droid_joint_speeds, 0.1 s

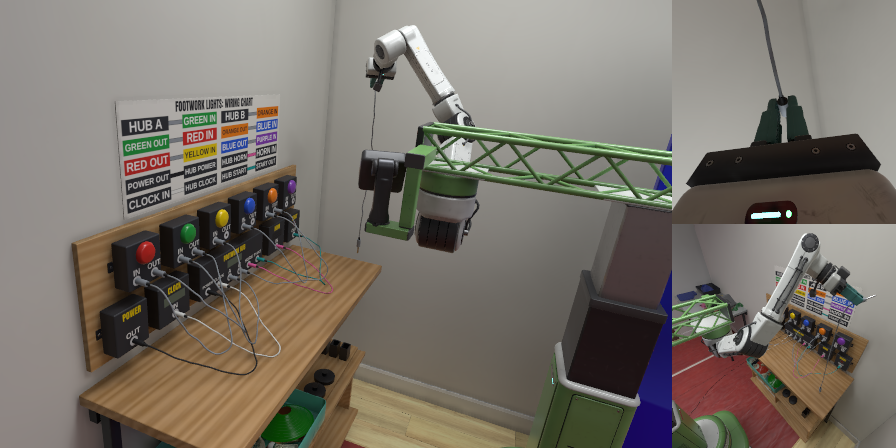R joints 89 119 -45 66 -123 97 -145, 690 -487 714, 38 -78 -50, 90 43 0, 14. Torso joints 415. Base. Camera 210 1095 753, 32 -89 -33, -92 -37 9

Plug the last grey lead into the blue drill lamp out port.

[0.02, -0.10, 0.07, 0.14, 0.11, -0.08, -0.08, 1.00, 0.000, 0.000, 0.000, 0.00]
